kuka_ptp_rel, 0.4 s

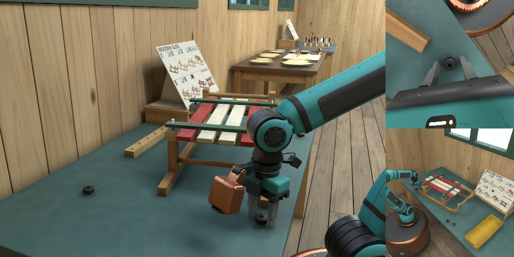R joints -22 -28 145 0 63 -31, 312 101 15, 0 0 -100, -80 60 0, 48. Camera 275 813 482, 27 -91 -33, -96 -28 0

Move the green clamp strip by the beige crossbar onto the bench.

PTP_REL {A1 -0.12, A2 -0.48, A3 -0.76, A4 0.00, A5 1.24, A6 0.12}
GRIP(47.9)
